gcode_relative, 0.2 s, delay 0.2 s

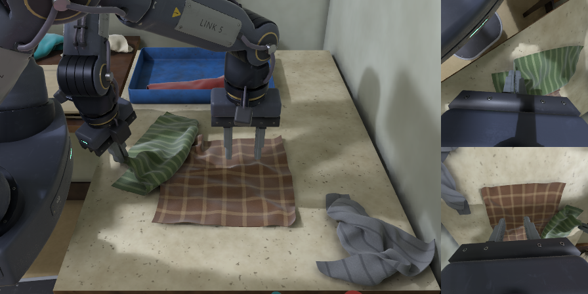R 512 -74 132, 1 10 -100, -99 12 0, 40. L 278 53 47, 13 27 -95, 63 72 29, 3. Base. Camera 398 -712 611, 9 80 -59, 99 -11 0

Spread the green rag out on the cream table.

T2 G91 G1 X0.6 Y-13.2 Z-3.9 A2.3 B-2.1 C4.6 S3.2
